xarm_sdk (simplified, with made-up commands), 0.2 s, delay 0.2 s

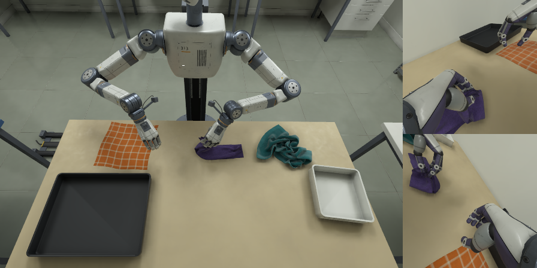R 490 -190 122, 2 2 -100, 80 60 3, 36, tips 15 22 124, 21 72 125, 4 73 125, -12 73 122, -27 75 109. L 455 53 83, -14 -42 -90, -94 35 -2, 2, tips 15 -42 123, 22 -59 126, 4 -58 125, -13 -53 122, -28 -54 109. Base. Camera 1002 24 992, -54 1 -84, 0 100 2
right.set_servo_cartesian([490.0, -190.2, 121.6, 178.1, -0.1, 127.1])
right.set_gripper_position(316)
right.move_thumb(15.1, 21.6, 124.1)
right.move_index(20.7, 71.9, 125.1)
right.move_middle(4.2, 72.6, 125.1)
right.move_ring(-12.4, 72.9, 121.5)
right.move_little(-27.4, 74.8, 109.5)
left.set_servo_cartesian([454.9, 53.3, 83.4, -179.0, -26.2, -110.9])
left.set_gripper_position(16)
left.move_thumb(14.9, -41.6, 122.9)
left.move_index(21.9, -58.6, 126.0)
left.move_middle(4.0, -58.3, 125.1)
left.move_ring(-12.6, -52.7, 122.0)
left.move_little(-28.0, -53.8, 109.2)
base.move(0.0, 0.0, 0.0)

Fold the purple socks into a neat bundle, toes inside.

right.set_servo_cartesian([490.3, -189.9, 121.6, 178.1, -0.2, 117.0])
right.set_gripper_position(312)
right.move_thumb(15.3, 21.5, 124.0)
right.move_middle(4.1, 72.7, 125.1)
right.move_ring(-12.5, 73.5, 121.7)
right.move_little(-27.3, 75.1, 109.5)
left.set_servo_cartesian([476.5, 97.2, 43.0, -178.4, -36.4, -99.4])
left.set_gripper_position(0)
left.move_thumb(17.6, -56.7, 116.8)
left.move_index(20.0, -46.3, 121.8)
left.move_middle(3.9, -53.8, 122.7)
left.move_ring(-12.5, -52.4, 121.9)
left.move_little(-27.9, -53.7, 109.2)
base.move(0.0, -0.2, 0.0)
